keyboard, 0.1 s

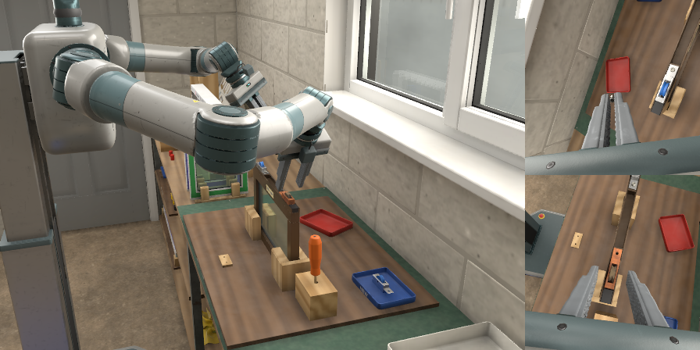R 63 487 1212, -18 88 45, 93 -1 38, 46. L 24 426 1525, 55 84 -1, -62 40 -67, 8. Base. Camera 782, -1 36 93, 100 1 0

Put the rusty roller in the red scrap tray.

R> f2 w3 e1 L> x8
